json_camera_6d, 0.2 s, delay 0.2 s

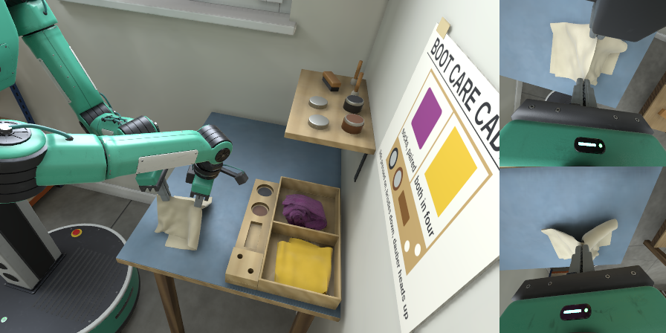R -142 98 815, -27 72 64, -8 65 -76, 2. L -235 81 822, 12 75 65, -8 66 -74, 2. Base. Camera 731, 7 -74 -66
{"right": {"position": [-0.142, 0.098, 0.815], "rotation": [0.959, 0.256, 0.119, -0.079, 0.649, -0.756], "gripper": 0.002}, "left": {"position": [-0.235, 0.081, 0.822], "rotation": [0.989, -0.036, -0.143, -0.083, 0.664, -0.743], "gripper": 0.002}, "base": [0.000, 0.000, 0.000]}

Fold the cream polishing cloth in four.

{"right": {"position": [-0.138, 0.062, 0.783], "rotation": [0.958, 0.258, 0.122, -0.079, 0.650, -0.756], "gripper": 0.000}, "left": {"position": [-0.231, 0.045, 0.788], "rotation": [0.989, -0.036, -0.144, -0.083, 0.665, -0.742], "gripper": 0.000}, "base": [0.000, 0.000, 0.000]}
